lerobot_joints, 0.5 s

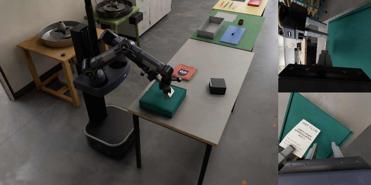R joints -32 68 -50 56 -146 -77 137, 607 -79 140, -8 13 -99, 61 -78 -15, 46. L joints -74 74 -62 119 -11 -36 -30, 549 4 162, 86 -20 -46, -47 0 -88, 0. Torso joints 533. Base. Camera 1094 -1230 1221, -40 65 -65, 87 49 -4
{"right_j1.pos": -31.7, "right_j2.pos": 67.7, "right_j3.pos": -49.9, "right_j4.pos": 55.6, "right_j5.pos": -145.9, "right_j6.pos": -76.5, "right_j7.pos": 137.0, "right_grip.pos": 42, "left_j1.pos": -73.6, "left_j2.pos": 73.8, "left_j3.pos": -62.4, "left_j4.pos": 118.8, "left_j5.pos": -10.9, "left_j6.pos": -36.4, "left_j7.pos": -30.4, "left_grip.pos": 0, "t1.pos": 532.8, "forward.pos": 0.0, "left.pos": 0.0, "turn_left.pos": 0.0}

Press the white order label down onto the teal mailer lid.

{"right_j1.pos": -33.4, "right_j2.pos": 70.8, "right_j3.pos": -54.0, "right_j4.pos": 52.8, "right_j5.pos": -145.0, "right_j6.pos": -77.7, "right_j7.pos": 134.6, "right_grip.pos": 34, "left_j1.pos": -74.7, "left_j2.pos": 74.4, "left_j3.pos": -60.7, "left_j4.pos": 119.4, "left_j5.pos": -7.9, "left_j6.pos": -36.6, "left_j7.pos": -32.4, "left_grip.pos": 2, "t1.pos": 534.0, "forward.pos": -0.2, "left.pos": 0.1, "turn_left.pos": 0.0}
